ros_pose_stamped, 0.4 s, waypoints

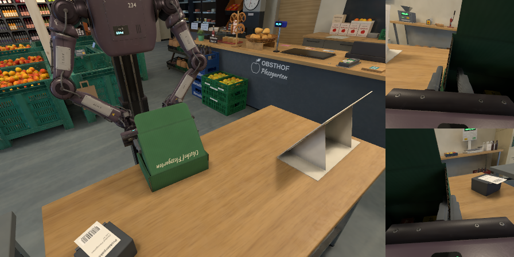R 475 -120 925, 99 -3 -10, -4 -100 -3, 2. L 475 119 926, 99 4 -11, 4 -100 3, 28. Base. Camera 1168 -241 1427, -75 39 -53, 49 87 -5
right_pose: {position: {x: 0.4746, y: -0.1196, z: 0.9253}, orientation: {x: 0.743, y: -0.023, z: 0.669, w: 0.003}}
right_gripper: {position: 0.0022}
left_pose: {position: {x: 0.4751, y: 0.1195, z: 0.9255}, orientation: {x: -0.743, y: -0.027, z: -0.668, w: 0.000}}
left_gripper: {position: 0.0281}
base: {forward: 0.0000, left: 0.0000, turn_left: 0.000}

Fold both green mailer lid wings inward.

right_pose: {position: {x: 0.4744, y: -0.1205, z: 0.9245}, orientation: {x: 0.743, y: -0.026, z: 0.669, w: 0.000}}
right_gripper: {position: 0.0000}
left_pose: {position: {x: 0.4596, y: 0.1182, z: 0.9260}, orientation: {x: -0.744, y: -0.026, z: -0.668, w: 0.001}}
